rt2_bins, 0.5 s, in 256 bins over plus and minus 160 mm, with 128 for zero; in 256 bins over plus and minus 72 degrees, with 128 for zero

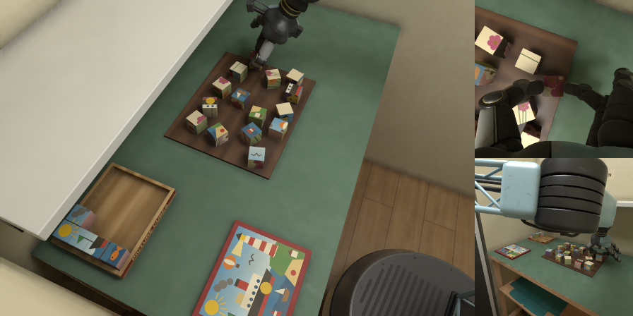R 881 -240 60, 40 14 -90, 40 -92 3, 32, tips 0 -29 158, 30 114 166, 0 26 160, -30 113 167. Camera 482 459 738, 29 -45 -84, -83 -56 1

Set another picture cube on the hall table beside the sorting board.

0 93 182 167 127 128 153 227 128 128 128 128 126 129 128 127 128 128 128 128
